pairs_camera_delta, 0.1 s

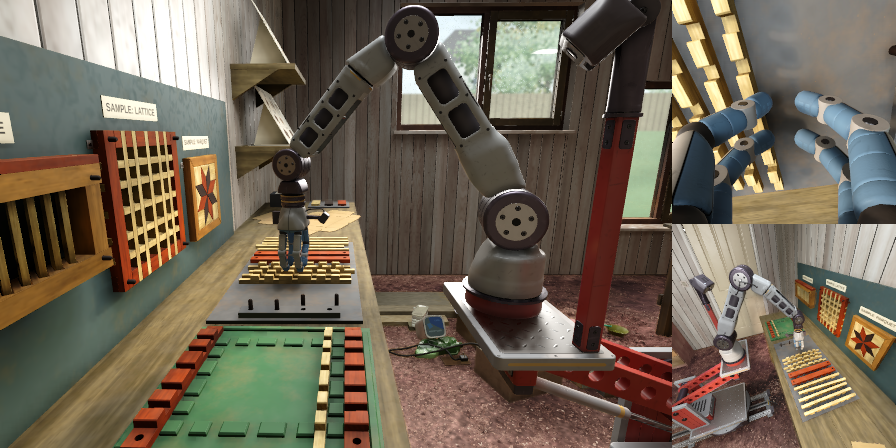R -105 101 976, 0 97 22, -16 22 -96, 18, tips 18 -17 146, 18 17 147, -18 17 147, -18 -17 147. Camera 1245, 0 -97 -23

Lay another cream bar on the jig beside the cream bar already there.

position x=-5 y=-6 z=+26 rotation rx=+0.0 ry=-7.3 rz=-1.7 grip=-1 thumb thumb_x=+0 thumb_y=-1 thumb_z=+0 index index_x=+0 index_y=+0 index_z=+0 middle middle_x=+0 middle_y=+0 middle_z=+0 ring ring_x=+0 ring_y=+0 ring_z=+0
